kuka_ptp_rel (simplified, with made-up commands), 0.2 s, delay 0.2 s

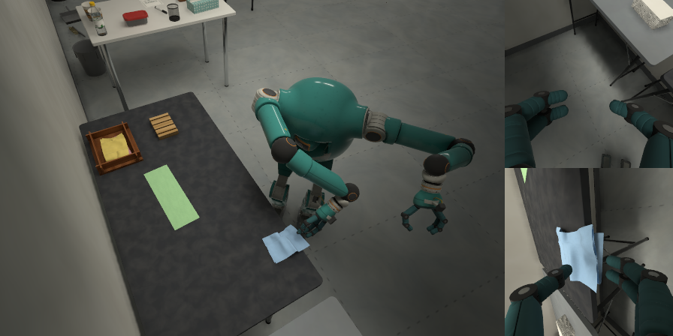R joints 137 9 -104 79 -103 101 144, 530 49 28, 53 -53 -65, -44 48 -76, 49, tips 0 -33 145, 12 33 146, -12 33 146. L joints 21 95 38 122 -101 88 -41, 498 422 188, 57 12 -82, 20 -98 0, 56, tips 0 37 134, 12 -36 136, -12 -36 136. Torso joints 316. Base. Camera 1147 -39 1136, -61 -14 -78, -27 96 4

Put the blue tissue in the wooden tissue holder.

R: PTP_REL {A1 -0.69, A2 1.21, A3 -1.53, A4 -0.01, A5 -1.52, A6 -1.31, A7 -0.87}
R: GRIP(52.3)
R: SET_index({index_x 0.0, index_y 0.9, index_z -0.3})
L: PTP_REL {A1 -0.02, A2 -0.07, A3 0.02, A4 -0.02, A5 -0.02, A6 0.01, A7 -0.06}
